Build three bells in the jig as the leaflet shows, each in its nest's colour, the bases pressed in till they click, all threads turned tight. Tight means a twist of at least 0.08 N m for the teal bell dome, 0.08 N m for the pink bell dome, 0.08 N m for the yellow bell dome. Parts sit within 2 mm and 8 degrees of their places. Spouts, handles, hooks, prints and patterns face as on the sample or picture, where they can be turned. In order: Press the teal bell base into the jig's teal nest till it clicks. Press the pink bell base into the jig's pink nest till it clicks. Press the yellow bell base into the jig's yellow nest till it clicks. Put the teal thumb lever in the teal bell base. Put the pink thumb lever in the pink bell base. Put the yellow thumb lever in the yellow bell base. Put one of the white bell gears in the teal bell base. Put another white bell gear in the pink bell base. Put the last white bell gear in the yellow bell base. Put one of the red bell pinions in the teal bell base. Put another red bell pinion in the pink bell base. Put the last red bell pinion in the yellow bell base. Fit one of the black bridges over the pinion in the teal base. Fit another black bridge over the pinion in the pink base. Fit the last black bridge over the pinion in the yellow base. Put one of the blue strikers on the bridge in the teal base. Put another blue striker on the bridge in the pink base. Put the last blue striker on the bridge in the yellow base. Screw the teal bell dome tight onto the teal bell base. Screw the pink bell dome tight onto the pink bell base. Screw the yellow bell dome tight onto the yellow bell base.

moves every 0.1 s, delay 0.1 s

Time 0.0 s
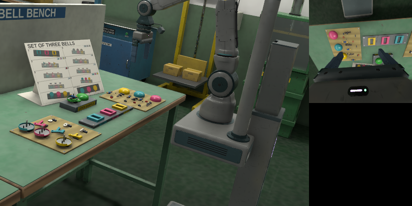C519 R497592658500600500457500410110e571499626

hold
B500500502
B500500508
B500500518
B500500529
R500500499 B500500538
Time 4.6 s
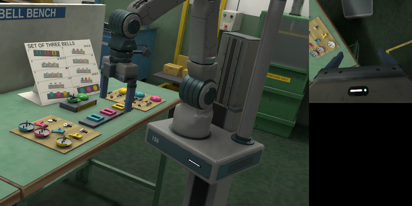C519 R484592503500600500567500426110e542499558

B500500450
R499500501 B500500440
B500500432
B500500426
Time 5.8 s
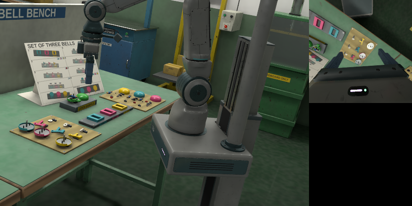C519 R455592560500600500516500401110e534499575

B500500447
R500499499 B500500458
B500500469
R500500499 B500500481
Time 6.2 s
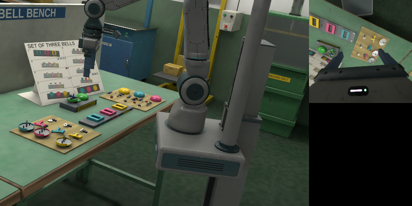C519 R453592578500600500500500400110e533499580

hold
R500500499
hold
hold
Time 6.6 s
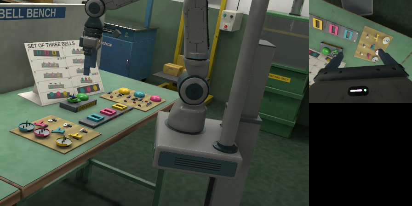C519 R453592582500600500496500400110e533499581

hold
hold
R500501502500501500500
R498504509500503500500
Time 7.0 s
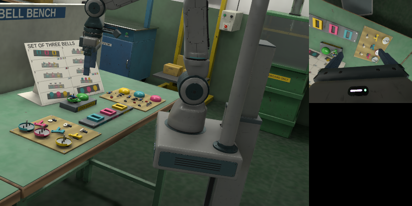C519 R452592581500600500497500400110e533499581

R496509520500507500500
R495515531500512500500
R495519541500515500500e487503511
R497522546500517500500e485504515
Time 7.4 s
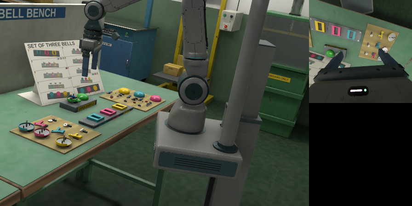C519 R452596590500600500485500401110e531500582

R499522549500518500500e486504517
R502521545500516500500e488504516
R504517537500513500500e491503515
R504512526500510500500e494503511
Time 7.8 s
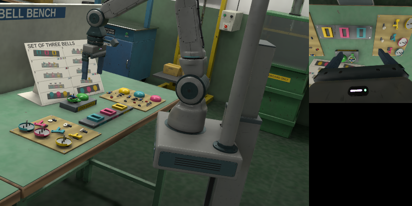C519 R452605609500600499462500407110e525502589

R502506514
R501503505501502500500
hold
hold
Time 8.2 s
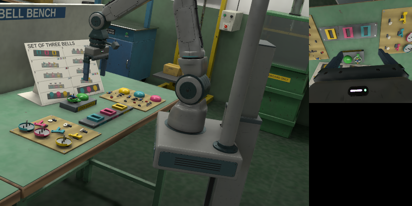C519 R454608614500600500456500410110e524502592

hold
R496502494500500500460
R491505487500499500460
R482509476500499500477
R475512468500499500500
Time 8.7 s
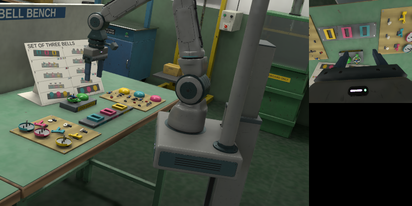C519 R452609612500600500456500410070e522503591

R470516461500499500500
R468517458500498500500
R468517456
R468517456500498500500
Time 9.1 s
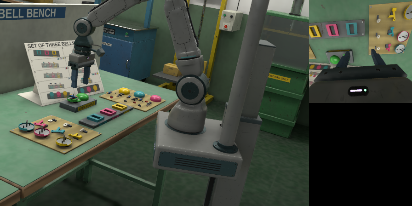C519 R440614598500600500458500409066e511507590

R468517457
R468517457499498501500
R468516457
R468517457500498501500
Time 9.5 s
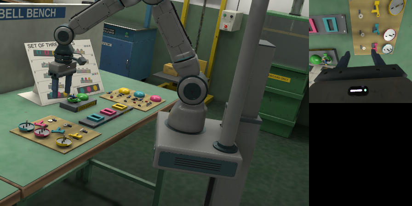C519 R426621581501600500460500408066e498514586

R468517457
R469518458500498500500
R473519464
R478522471
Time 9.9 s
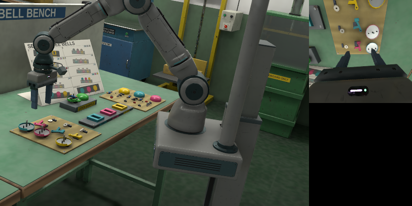C519 R412628565501600500462501407066e485524578

R487520482500499501500
R494515492
R498507498
R499503500
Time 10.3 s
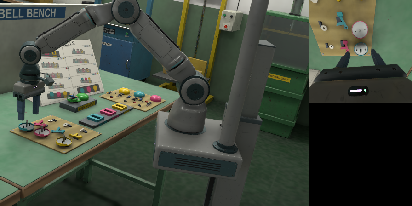C519 R405636556500600501464501407066e478532574

hold
hold
hold
hold
hold
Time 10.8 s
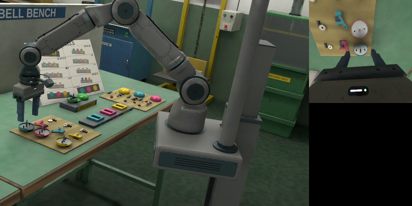C519 R405637556500600500464500407066e477532574

R500499501
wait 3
R498506500
R497512501
R498517501
